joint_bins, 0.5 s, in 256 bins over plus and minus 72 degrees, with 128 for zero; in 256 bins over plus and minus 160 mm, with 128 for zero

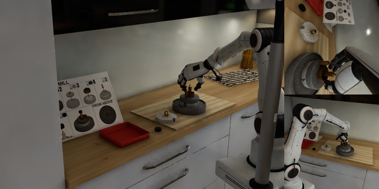R joints 14 14 103 47 40 -140, 734 -63 149, 52 -27 -81, 46 89 0, 43, tips 21 34 176, 30 98 178, 6 98 178, -18 99 173, -39 102 155. Torso joints 503. Base. Camera -901 1116 783, 84 -44 -32, -46 -89 0

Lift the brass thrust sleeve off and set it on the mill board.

128 128 128 128 128 128 52 129 134 128 128 123 128 128 120 128 128 119 128 128 121 128 128 128 128 128
